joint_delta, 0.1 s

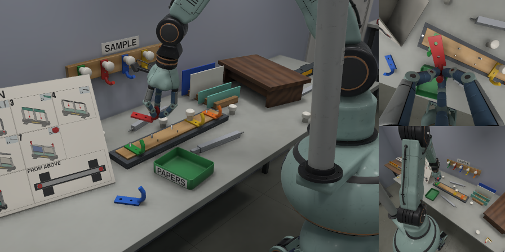R joints -26 23 117 -8 24 129, 408 210 157, 15 7 -99, -9 -99 -9, 6, tips 0 -12 146, 8 4 146, -10 6 146. Torso joints 279. Base. Camera -362 905 662, 60 -65 -47, -72 -69 4

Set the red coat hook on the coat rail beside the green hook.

R533534460520561681494t500515492i482489488m518489488 B500500500
